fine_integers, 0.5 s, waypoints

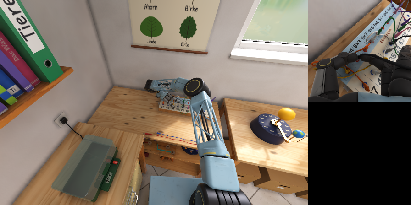R 926 99 79, 25 -67 -70, -90 -43 10, 5, tips 0 -17 159, 30 120 161, 0 10 160, -30 120 162. Base. Camera 21 208 931, 70 4 -72, 5 -100 0
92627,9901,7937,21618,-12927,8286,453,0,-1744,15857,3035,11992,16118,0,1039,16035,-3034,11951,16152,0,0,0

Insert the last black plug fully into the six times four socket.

92732,9662,6877,21615,-12921,8277,0,0,8,14867,3034,10853,16915,0,-1089,14543,-3034,10869,16972,1,0,5
